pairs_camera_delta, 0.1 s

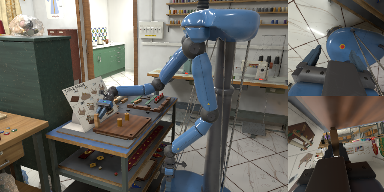R -291 129 1409, -34 72 -61, 92 12 -37, 23. L 152 535 1359, 0 95 31, 15 -30 94, 94. Base. Camera 1436, 0 -95 -30

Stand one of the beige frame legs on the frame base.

R: position x=+0 y=+15 z=+4 grip=-23 | L: position x=+0 y=+0 z=+0 | base forward=+0 left=+0 turn_left=+0.0
